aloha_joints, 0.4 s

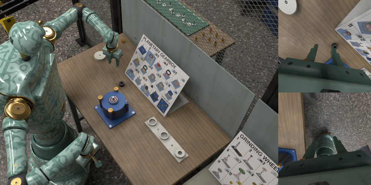R joints 71 76 -68 126 120 -111 -66, 369 -342 174, 1 1 -100, -50 -87 -1, 55. L joints 76 71 -79 119 113 -104 -33, 394 337 138, 0 0 -100, 92 -39 -1, 44. Torso joints 351. Base. Camera 639 -918 1511, -4 60 -80, 100 7 0
[1.320, 1.248, -1.374, 2.084, 1.973, -1.819, -0.571, 0.40, 1.243, 1.334, -1.189, 2.198, 2.090, -1.931, -1.148, 0.50, 0.351, 0.000, 0.000, 0.000]

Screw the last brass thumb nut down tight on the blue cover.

[1.269, 1.394, -1.373, 1.924, 1.939, -1.686, -0.206, 0.40, 1.244, 1.333, -1.189, 2.198, 2.090, -1.933, -1.146, 0.50, 0.351, 0.000, 0.000, 0.000]
